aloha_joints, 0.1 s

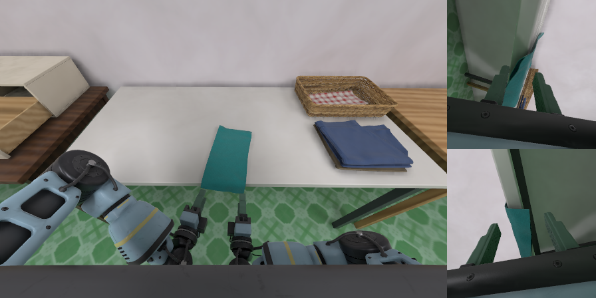R joints 60 20 -105 101 -55 -101 17, 413 -66 -19, 99 -8 -6, -6 1 -100, 66. L joints 97 15 -143 117 -28 -103 41, 422 74 5, 95 -24 -20, 20 -4 98, 36. Torso joints 404. Base. Head 0 50. Camera 192 0 544, 64 0 -77, 0 -100 0
[1.695, 0.261, -2.497, 2.039, -0.497, -1.797, 0.713, 0.33, 1.046, 0.347, -1.836, 1.760, -0.962, -1.768, 0.290, 0.60, 0.404, 0.000, 0.000, 0.000, -0.002, 0.872]

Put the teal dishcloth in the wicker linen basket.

[1.681, 0.281, -2.464, 2.001, -0.519, -1.755, 0.695, 0.33, 1.046, 0.350, -1.800, 1.729, -0.957, -1.720, 0.299, 0.60, 0.405, 0.000, 0.000, 0.000, -0.002, 0.872]
